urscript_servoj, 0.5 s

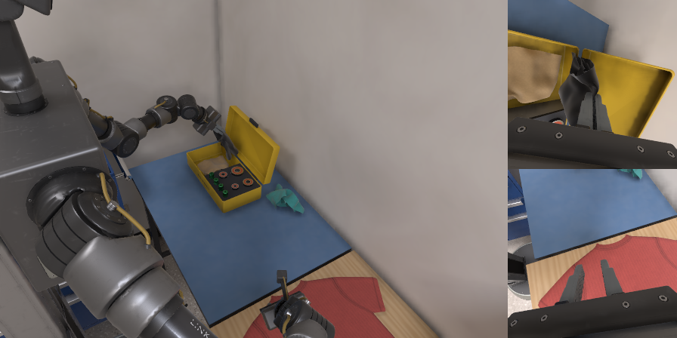R joints 39 61 -76 103 -32 -4 29, 434 -277 155, 23 57 -79, 97 -16 17, 29. L joints 25 20 20 66 -39 -49 107, 665 489 178, 66 0 -75, 75 -1 66, 2. Torso joints 931. Base. Camera 88 -672 1072, 41 64 -65, 85 -52 3
servoj([0.6893, 1.0583, -1.3345, 1.8022, -0.5652, -0.0687, 0.5148]) # right
rq_move(188) # right
servoj([0.4294, 0.3564, 0.3432, 1.1560, -0.6880, -0.8572, 1.8675]) # left
rq_move(250) # left
set_torso([0.931])
set_base([0.000, 0.000, 0.0000])

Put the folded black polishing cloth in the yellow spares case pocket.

servoj([0.4415, 0.3561, 0.3143, 1.1001, -0.6254, -0.8058, 1.8242]) # left
rq_move(255) # left
set_base([0.000, 0.000, 0.0001])
